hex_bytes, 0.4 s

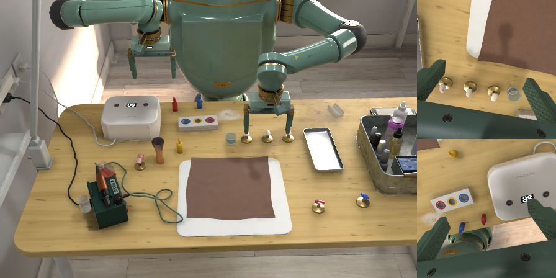R -182 760 1186, 0 100 0, -100 0 2, 110. L 157 855 1027, 0 100 0, -100 0 2, 110. Base. Camera 1753, -1 66 76, 100 2 0

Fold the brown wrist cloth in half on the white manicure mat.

80080080080080080000080080080080080080000089882C7F6
